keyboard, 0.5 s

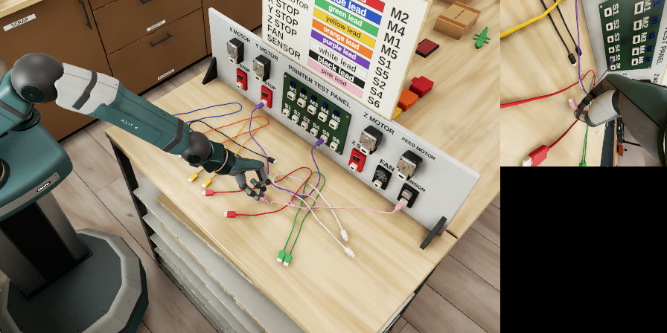R 16 978 676, 34 83 -44, 79 0 61, 0, tips 16 40 122, 17 55 123, 6 43 71. Base. Camera 1009, -1 78 62, 100 1 0

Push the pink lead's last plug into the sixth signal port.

> d1 f7 s1 k2 q2 l2 z5 thumb -2 -11 3 index -1 8 3 middle 0 0 4
